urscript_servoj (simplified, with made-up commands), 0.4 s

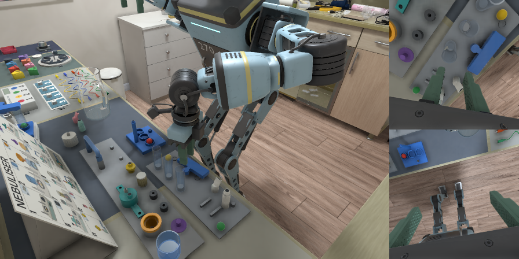R joints 150 33 -77 104 -56 110 -100, 396 -136 433, 0 0 -100, 0 -100 0, 110. L joints 134 56 -112 98 97 -79 -24, 526 342 140, -1 0 -100, -90 -44 0, 31. Torso joints 374. Base. Camera 835 755 613, -51 -62 -60, -78 63 0
right: servoj([2.6134, 0.5776, -1.3478, 1.8076, -0.9810, 1.9267, -1.7509])
right: rq_move(0)
left: servoj([2.3360, 0.9740, -1.9633, 1.7082, 1.6878, -1.3804, -0.4171])
left: rq_move(184)
set_torso([0.374])
set_base([0.000, 0.000, 0.0000])

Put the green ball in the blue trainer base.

right: servoj([2.6190, 0.5755, -1.3454, 1.8019, -0.9784, 1.9314, -1.7514])
left: servoj([2.3473, 1.0940, -1.9972, 1.5370, 1.6987, -1.3906, -0.6819])
set_torso([0.373])
set_base([0.000, 0.000, 0.0001])
